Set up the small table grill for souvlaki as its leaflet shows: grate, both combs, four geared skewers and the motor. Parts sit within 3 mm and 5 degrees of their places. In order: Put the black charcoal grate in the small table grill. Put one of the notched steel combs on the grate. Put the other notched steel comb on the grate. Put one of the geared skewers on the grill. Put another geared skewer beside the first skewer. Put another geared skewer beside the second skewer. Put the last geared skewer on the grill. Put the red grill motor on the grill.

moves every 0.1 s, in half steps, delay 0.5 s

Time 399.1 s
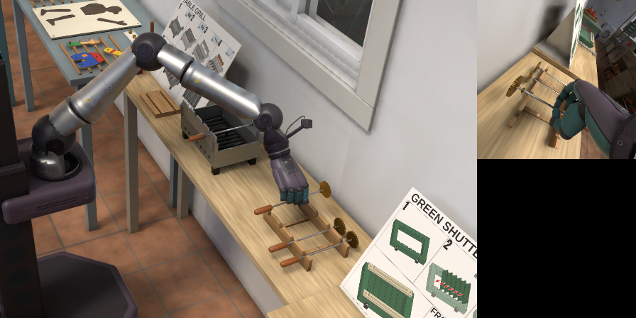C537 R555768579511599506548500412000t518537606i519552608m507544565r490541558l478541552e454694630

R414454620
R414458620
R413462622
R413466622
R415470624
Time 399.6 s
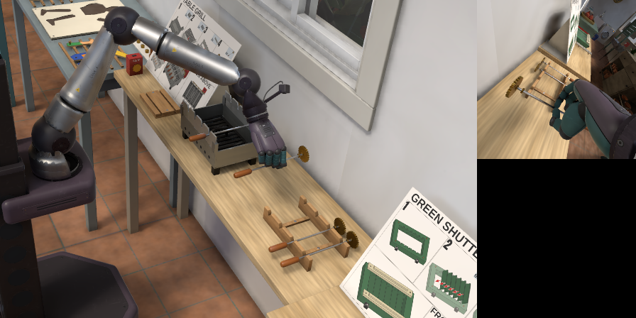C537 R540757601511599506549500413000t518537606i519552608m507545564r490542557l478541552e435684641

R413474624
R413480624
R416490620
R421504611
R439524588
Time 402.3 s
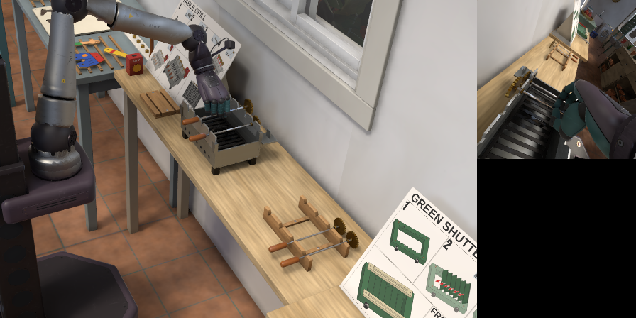C537 R506758650510599506548500412000t518537606i519552608m507545564r490542557l478541552e404678649

R499510497
hold
hold
hold
Rt500502499i500497498
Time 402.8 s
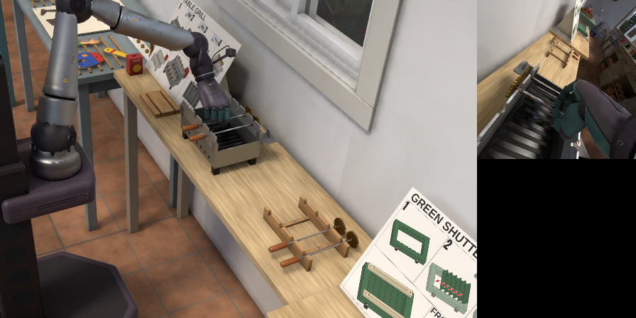C537 R506764650509599505547500412000t518537606i519552608m507545564r490542557l478541552e406679652

Rt500501500i500499500
Rt500499500i500501500
Rt500497500i500503500
R501498498t500494501i500506500
Rt500495500i499509500m500499504r500500503l500499503
Rt500498500m500500506r500499504l500499504
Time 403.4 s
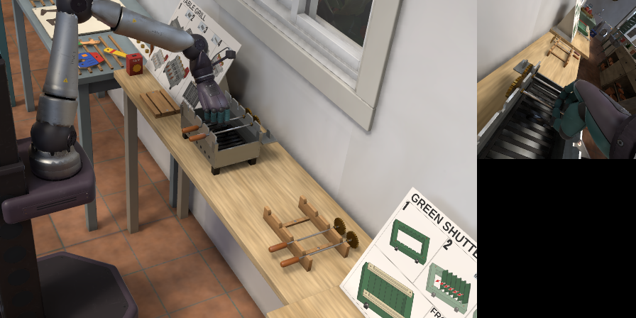C537 R506765650509599505547500412000t518537606i519552608m507545564r490542557l478541552e406680653

Ri499503500m500500506l500499502
R499496497m500500505r500500502l500500502
R499486497m500499504r500500502
R499472497t500499500i500501500m499500502r500500502l500500503
R499454496m499500501r500500502
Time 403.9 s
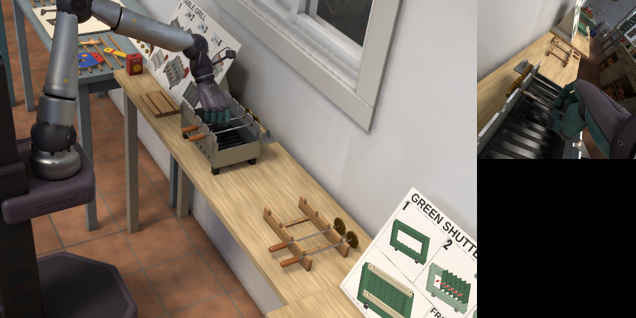C537 R506764650509599505547500412005t518532606i519560608m507544567r490542559l478540554e406680653

R504440489t500499500m500500501r500500502
R518442468r500500502l501500501
R537454442
R557476413r500499501
R570494392l500499501
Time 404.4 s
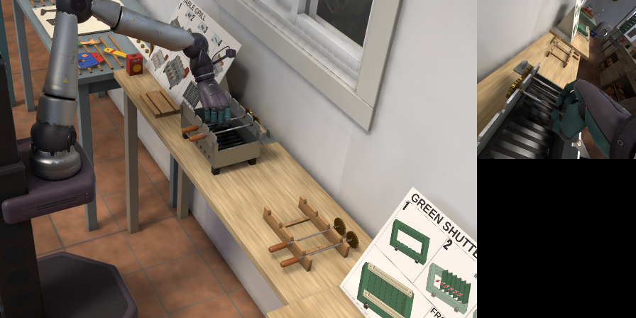C537 R506762650509599505547500412006t518532606i518562608m506544573r490541563l478540558e405679651

R576508377501500498500
R580516372
R580522372
R582526373l501500500
R580530372
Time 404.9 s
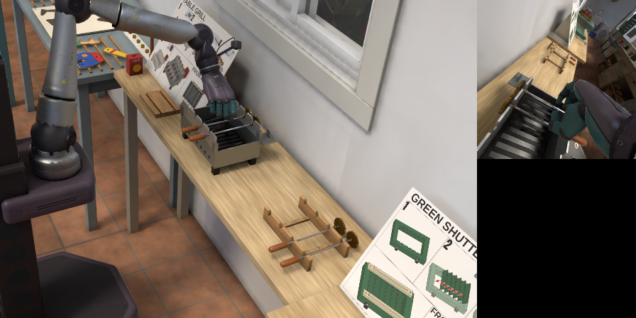C537 R512754642509599505547500412007t518531606i518563608m506544574r490540566l479540559e409678648

R580532372
R580534372
R580534374
R580536374
R579536376
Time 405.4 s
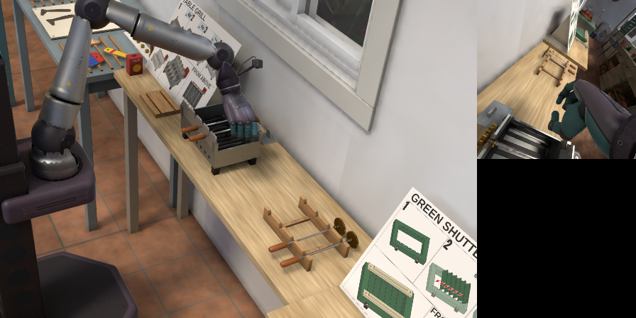C537 R528757619509599505547500412007t518531606i518563608m506544574r490540566l479539560e424681646

R579538376501500496500
R579538376
R579540376
R579540376
R575538383
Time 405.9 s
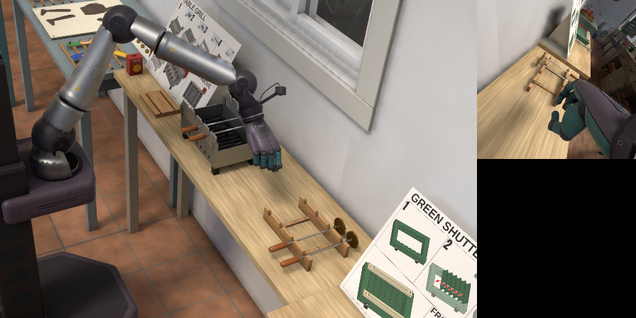C537 R543764595509599505547500412007t518531606i518563608m506544574r490540566l479539560e443688638

R567534393
R552526416
R536518440
R522510465
hold
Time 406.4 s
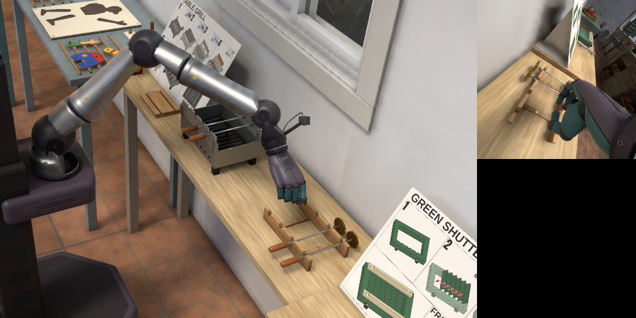C537 R559771572510599506547500412007t518531606i518563608m506544574r490540566l479539560e460699624

hold
hold
hold
hold
hold
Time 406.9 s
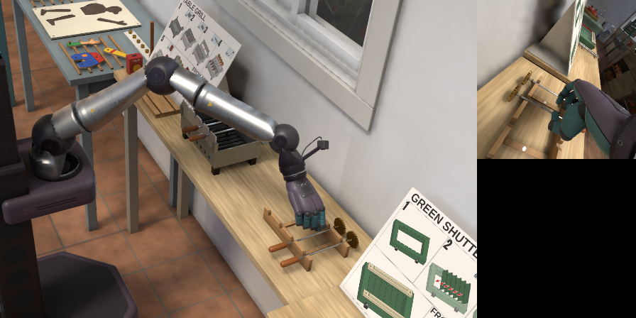C537 R567776558510599506547500412007t518531606i518563608m506544574r490540566l479539560e467708614

hold
hold
R497496503
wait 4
R496510501500498500500
R496522501
R496542501
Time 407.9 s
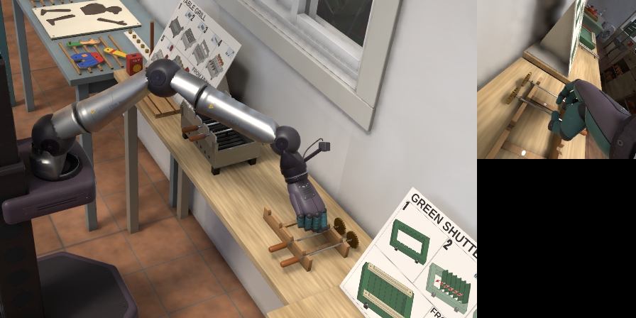C537 R568776558511599506547500412007t518531606i518563608m506544574r490540566l479539560e467708614

R497554501t500505500i500495500
R497554501
R498546499i501495500
R498530499i501494500
Rt500501500i501494500
Rt500501500i500494499
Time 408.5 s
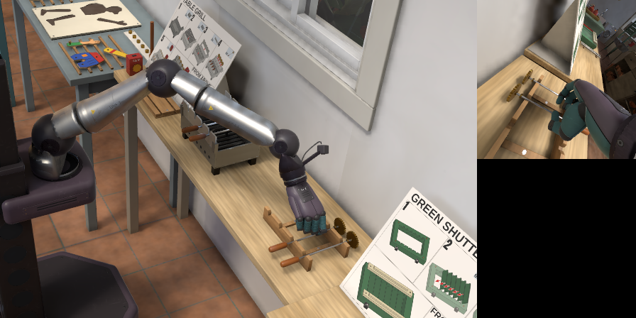C537 R567781558511599506548500412005t518532606i518562608m506544574r490540566l479539560e468709614

Rt500502500i500500499
Rt500499500i500499499
Rt500501498i500497498m500500499r500500499l500500499
Rt501502498i501495498m500500497r500500497l500500497
Rl501500497
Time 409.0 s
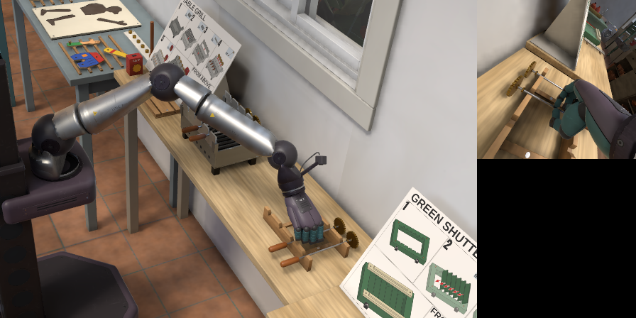C537 R568787558511599506548500412000t518537606i519553608m507544574r490540566l479539560e469711615

R497496501t500502499m500500497r500500497
R497486501m500500497r500500497l501501497
R497472503m500500497
R493452508m500500497r500500497l500500498
R486434517m500500497r500501498l500500498
R470426541t500503499i500496498m500500497r500501498l500501498
R454422565
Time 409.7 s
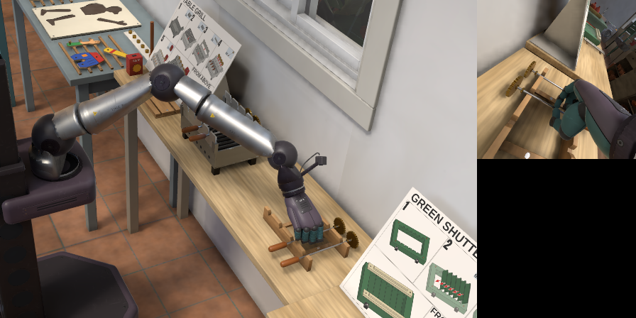C537 R568787558511599506548500412000t518537605i519552608m507544571r490540562l479539557e469711615

R440424592
R429430606m500501499r499501499
R423436612
R420444615
R419448617
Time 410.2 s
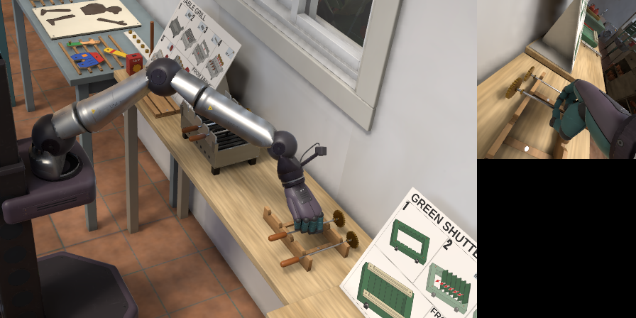C537 R565778561511599506548500412000t517537606i519552608m507544566r490541559l479540553e465704618

R418452619
R418454619
R418456621
R418460621
R418462621
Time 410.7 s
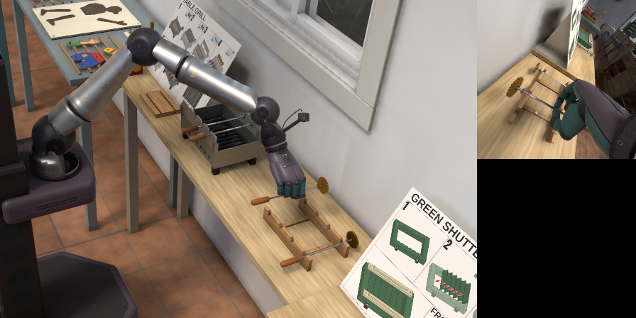C537 R552766581511599506548500412000t517537606i519552608m507545565r490541558l479541552e449691632

R418464621
R418466621
R417468623
R417470623
R417472623
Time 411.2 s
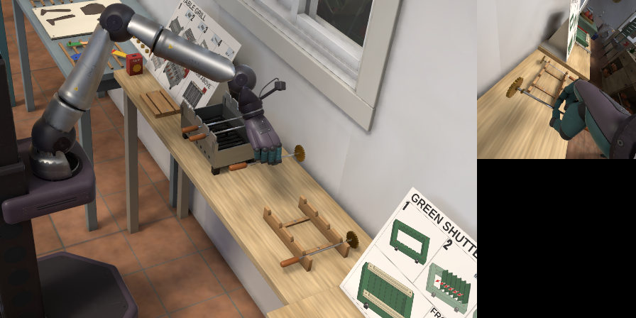C537 R537757604511599506548500412000t517537606i519552608m507545565r490541558l479541552e430682642

R417476623
R417480625
R417486623
R418494619
R423506610
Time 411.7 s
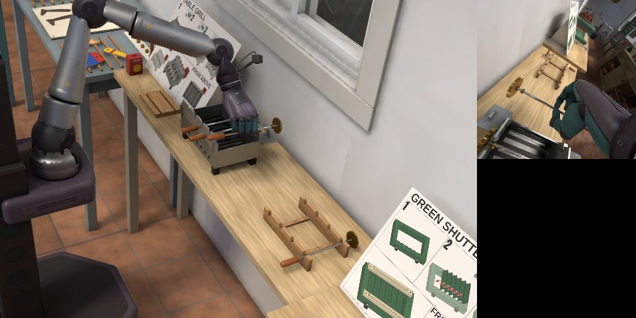C537 R522751627511599506548500412000t517537606i519551608m507545565r490541558l479541552e413677645

R439524586
R459538556
R478544529
R490542512
R495528503502498501500
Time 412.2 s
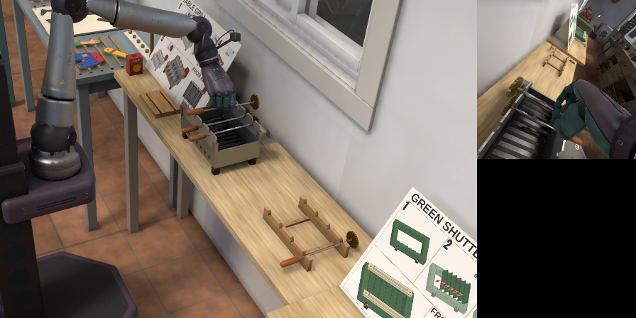C537 R507749651511599506548500412000t517537606i519551608m507545565r490541558l479541552e402676646

R498516499
hold
hold
hold
hold
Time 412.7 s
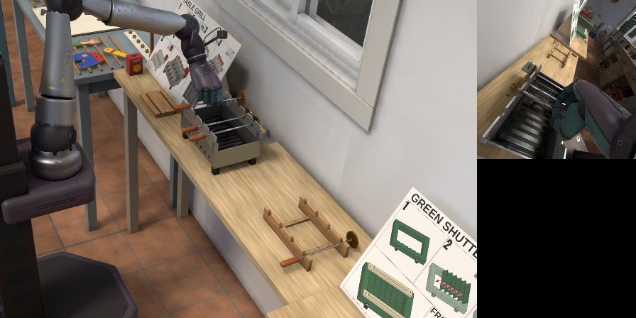C537 R500756661511599506548500412000t517537606i519551608m507545565r490541558l479541552e400677650

hold
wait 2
R499498496
R500498494
hold
hold
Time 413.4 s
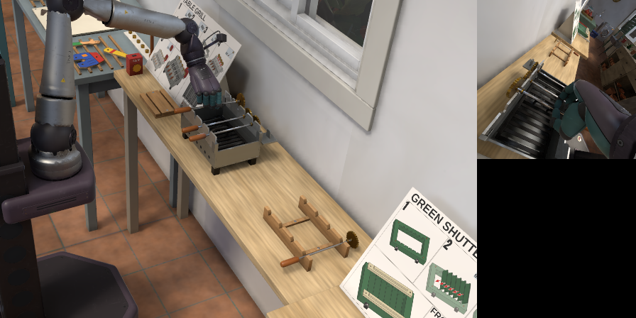C537 R500757661511599506549500413000t517537606i519551608m507545565r490541558l479541552e400677650

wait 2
R501502496501498498500
R501506496502498494500
R504514495502496492500
R501520496502496492500
R502526494
R501528496
R501526496
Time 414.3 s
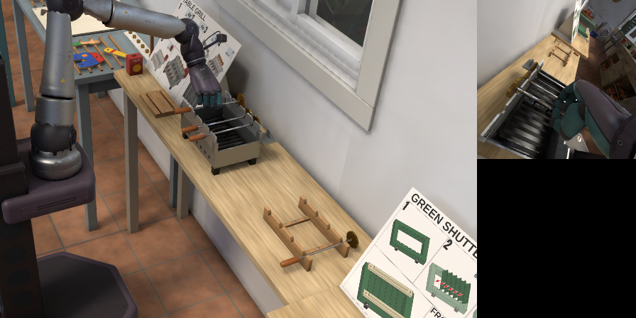C537 R500757660511599506549500413000t517537606i519551608m507545565r490541558l479541552e400677649

R499524497
hold
R499508497
Rt501503499i501496497r500501499
hold
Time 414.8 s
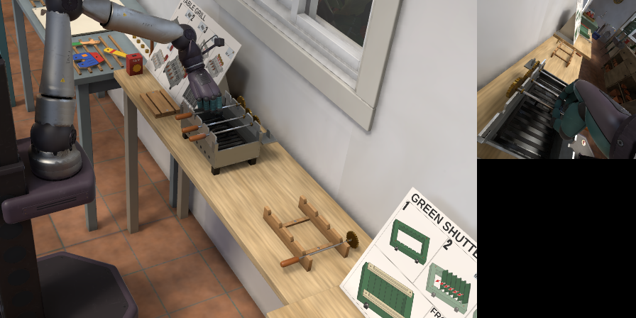C537 R501762660514599507551499414000t517537606i519551608m507545565r490541558l479541552e400678651

hold
Ri501497498
Rt500501499i500499499
R499496497t500499500i500501500
Rt500496500i499503500
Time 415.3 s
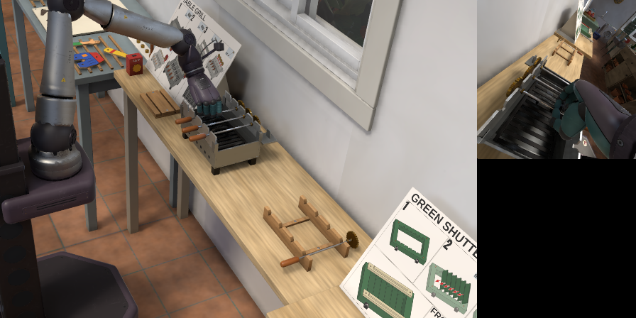C537 R501764660515599508551499414000t518537606i519551608m507545565r490542557l479541552e400678651

Rt500494500i499505500
Ri499510500m500500502r500500503l500500503
Rt500499500i499508500m500497505r500499504l500499503
Rm500499508r500499503
Ri500501500r500500502l500500502
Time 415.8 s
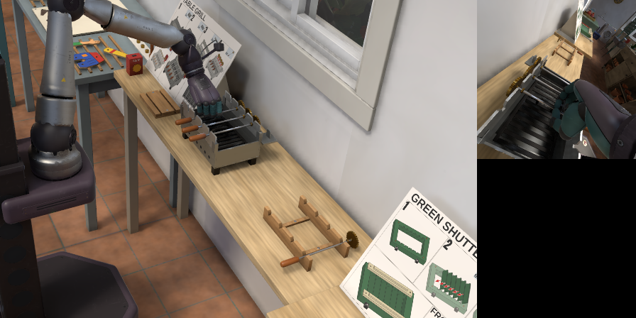C537 R501764660515599508551499414000t518536606i519552608m507545565r490542557l479541552e400678651

R499496497m499501504r500500502l500500502
R499484497
R499468496t500499500i500501500r500500502l500500502
R502448494m500500501r500500502
R509438484r500500502
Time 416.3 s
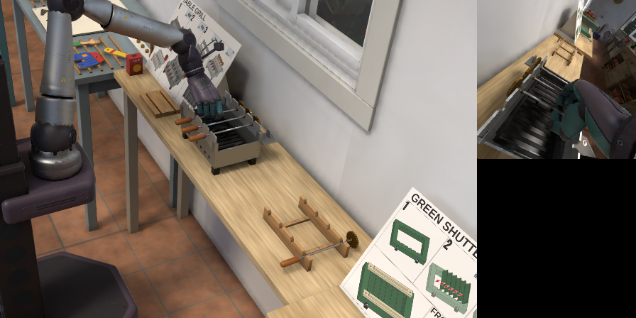C537 R501764660515599508551499414006t518532606i518562608m507543571r490541561l478540555e400678651

R525442460l501500501
R543456430r500499501
R560474402r500499501
R570492384499502502500l500499501
R578506373
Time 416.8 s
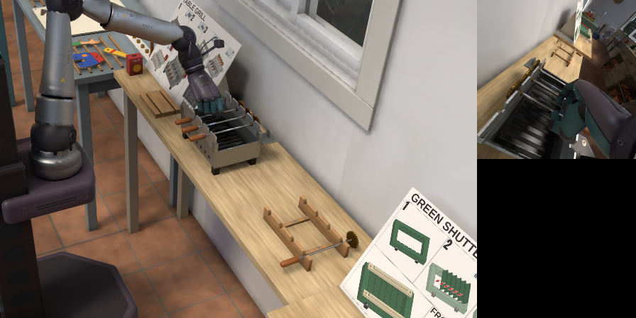C537 R501759660515599508551499414007t518531606i518563608m506543574r490541564l478540558e400677648

R579514370
R581520370
R579522370
R579524370500502500500
R579526370
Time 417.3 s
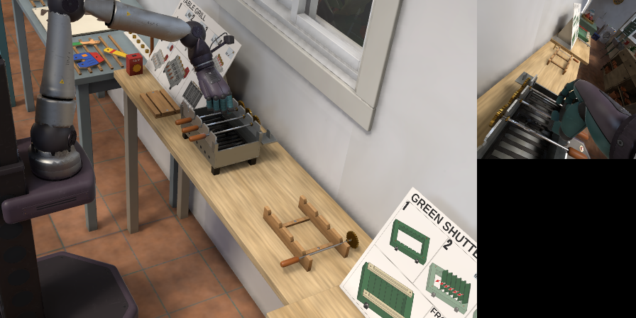C537 R510753645514599507550499414007t518531606i518563608m506543574r490540566l479539559e406676645

R581528370
R578530372
R578532372500500500500
R578532372
R578532372500502500500
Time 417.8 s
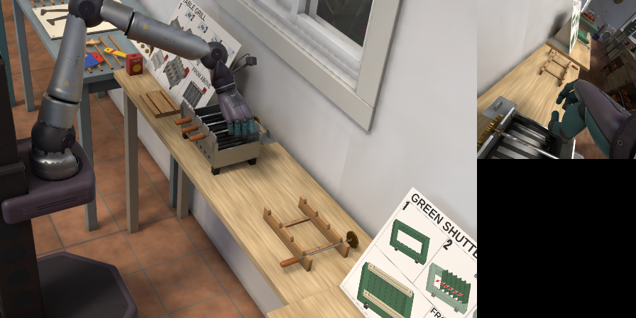C537 R526757621513599507550500413007t518531606i518563608m506543574r490540566l478539560e421679644

R580532372500502500500
R578534372
R578534372
R578532372498502499500
R578532373
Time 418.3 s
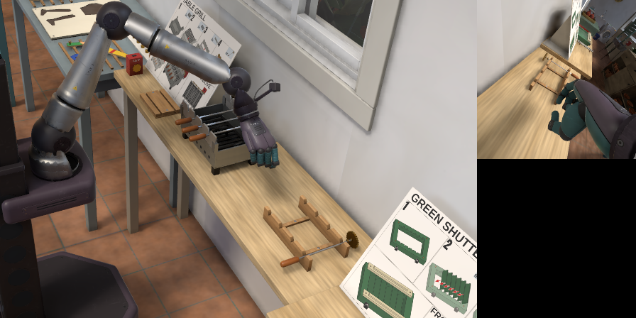C537 R541763597512599507549500413007t518531606i518563608m506543574r490540566l478539560e439686638

R578532373
R577530375500500500500
R573528382500500500500
R565524395
R549518419
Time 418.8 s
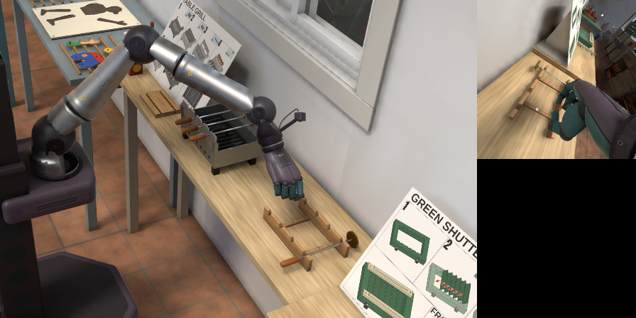C537 R557769573511599507548500412007t518531606i518563608m506543574r490540566l478539560e457697624

R533510443
R518504468
hold
hold
R498498499
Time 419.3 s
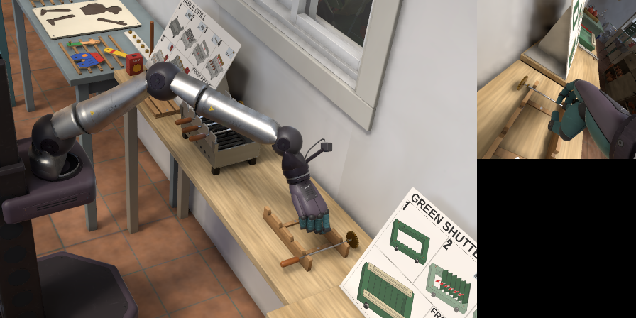C537 R571775550510599506548500412007t518531606i518563608m506543574r490540566l478539560e470713606

hold
hold
hold
hold
hold
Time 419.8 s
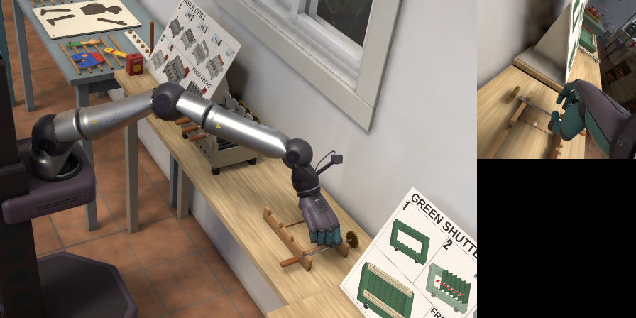C537 R574776545511599506548500412007t518531606i518563608m506543574r490540566l478539560e472717601

R497498503
hold
R497496503
R495496503
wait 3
R498508499
R498522499
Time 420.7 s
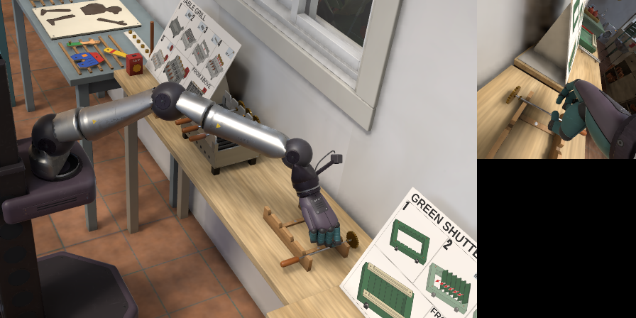C537 R574776545511599506548500412007t518531606i518563608m506543574r490540566l478539560e472717602

R497542501
R497554501t500505500i500495500
R497554501
R497546501i501495500
R497528501i501495499
Ri501495499
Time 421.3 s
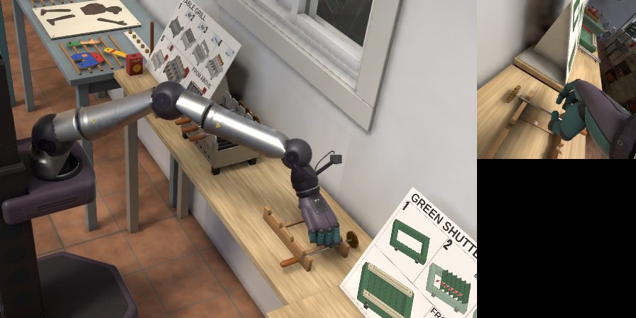C537 R574778545511599506548500412007t518531606i518563608m506543574r490540566l478539560e472717602

Rt500501500i500495500
R498500499499502502500t500502500i500496500
Rt500503500i499500500
Rt500504500i500501500
R497498501500500500500t500500499i500498499
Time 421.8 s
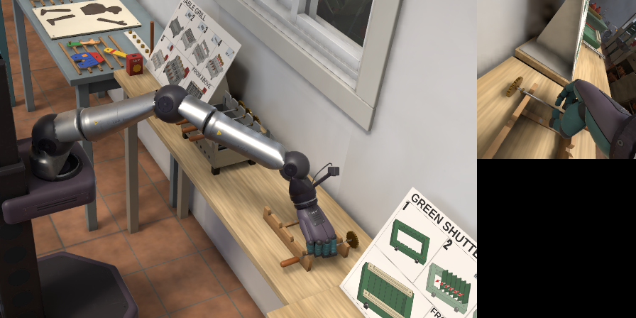C537 R574787545511599506548500412000t518536606i519556608m506543574r490540566l478539560e474720603

Rt500501498i501495498m500500497r500500498l501500498
Rr500500497
R497496501t500503499m500500497r500500497l501500497
R497486501m500500497r500500497
R497472501m500500497r500500497l500500497
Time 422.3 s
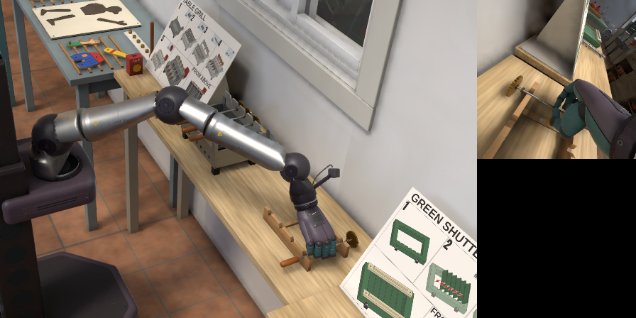C537 R574787545510599506547500412000t518539606i519554608m506543574r490540566l478539560e474721603

R494452506m500500497r500500497
R488438517
R472430542m500500497r500501498l500501498
R455426570
R439428594
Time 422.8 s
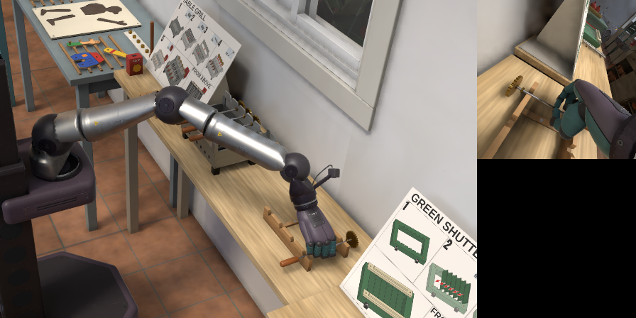C537 R574787545510599506548500412000t518538606i519553608m506544570r490540562l479539556e474720603

R428432609m500501499r500501499l500501499
R423440616
R420446620
R420452622
R419454623
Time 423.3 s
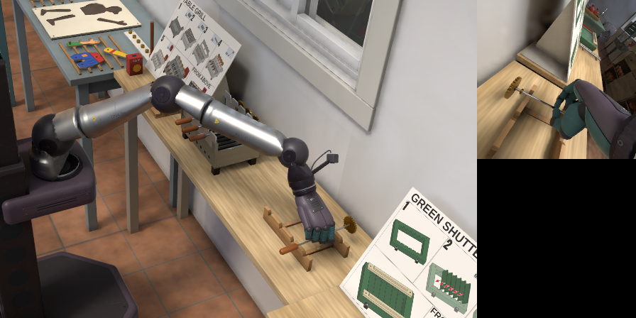C537 R570776552511599506548500412000t517538606i519553608m506544566r490541559l479540553e468709610

R419456625
R419458625
R417460625
R417464625
R419466625
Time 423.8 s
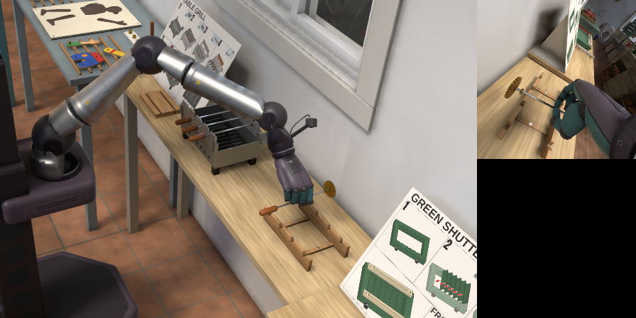C537 R556765574511599506548500412000t517538606i519553608m506545565r490542558l478541552e453693627

R419466625
R419468625
R419468625
R419472625
R419472625
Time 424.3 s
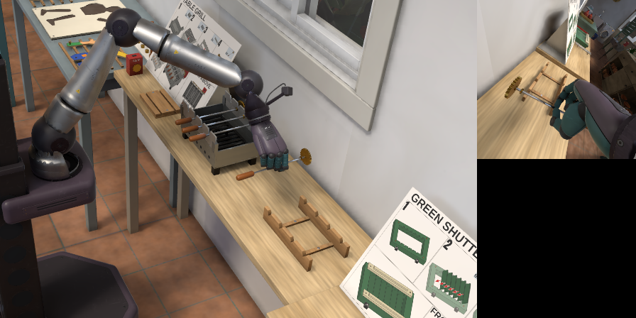C537 R541757598511599506548500412000t517538606i519553608m506545565r490542558l478541552e435683639

R419474625
R418476627
R418480627
R418482627
R418488627
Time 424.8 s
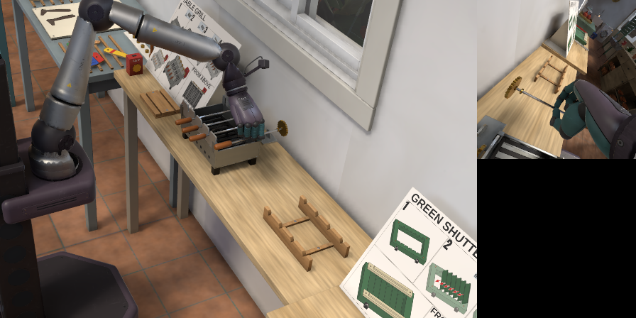C537 R526752622511599506548500412000t517538606i519553608m506545565r490542558l478541552e417678644

R419492625
R420502622
R425514613
R441530588
R460544561
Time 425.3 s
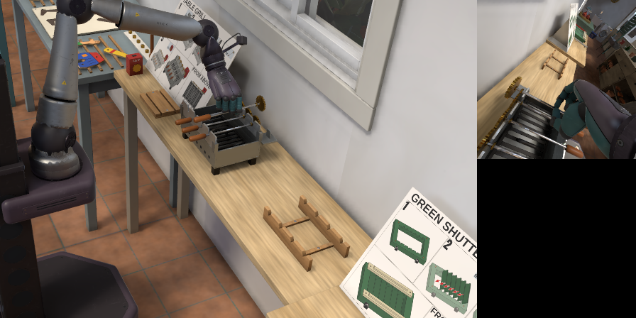C537 R511748646511599506548500412000t517538606i519553608m506545565r490542558l478541552e405676645

R478548531
R490542512
R495528503
R498516499
R499506497
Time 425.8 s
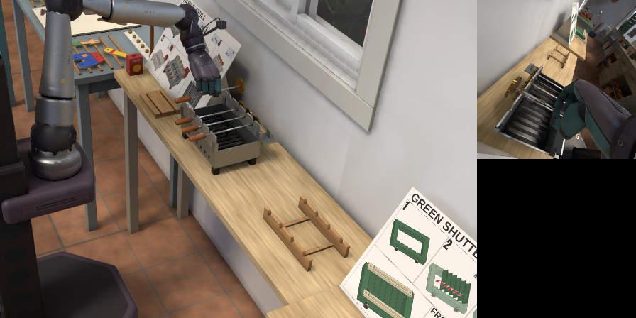C537 R497750668511599506548500412000t517538606i519552608m506545565r490542558l478541552e400677649

hold
hold
hold
hold
hold
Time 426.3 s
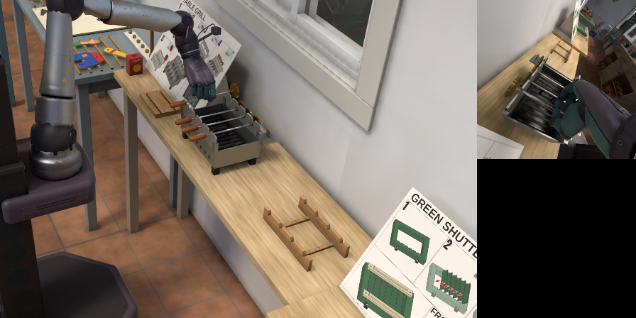C537 R495757671510599506548500412000t517538606i519552608m506545565r490542558l478541552e400678651

hold
R501498496
hold
hold
Rt502503499i501496498r499501499
R499498496
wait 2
R499504496499502502500
R497508495499504502500
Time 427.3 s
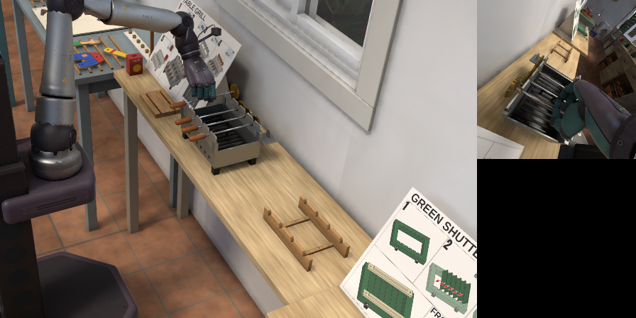C537 R495757671510599506548500412000t518538606i519552608m506545565r490542558l478541552e400678651

R498516493499504504500
R498522493499504502500
R498526493499504502500
R499528496
R499526497
